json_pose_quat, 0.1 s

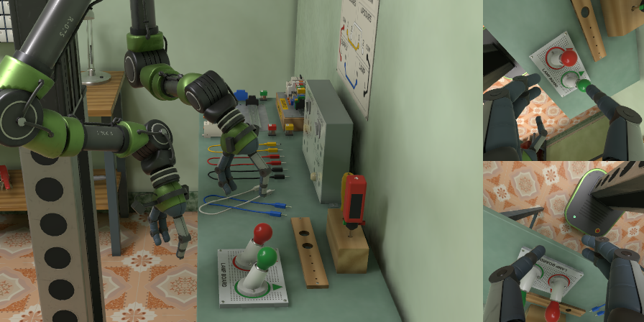R 160 -243 115, 0 0 -100, -57 82 0, 56, tips 0 -37 145, 12 36 146, -12 36 147. L 330 -161 209, 14 -10 -99, 80 -58 17, 69, tips 0 44 146, 12 -42 146, -12 -43 147. Base. Camera 239 -1514 906, 5 91 -42, 100 -5 1
{"right": {"position": [0.160, -0.243, 0.115], "rotation": [0.001, 0.299, -0.954, 0.000], "gripper": 0.056, "thumb": [0.000, -0.037, 0.145], "index": [0.012, 0.036, 0.146], "middle": [-0.012, 0.036, 0.147]}, "left": {"position": [0.330, -0.161, 0.209], "rotation": [0.077, 0.888, 0.451, 0.039], "gripper": 0.069, "thumb": [0.000, 0.044, 0.146], "index": [0.012, -0.042, 0.146], "middle": [-0.012, -0.043, 0.147]}, "base": [0.000, 0.000, 0.000]}

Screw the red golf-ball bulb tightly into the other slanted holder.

{"done": true}
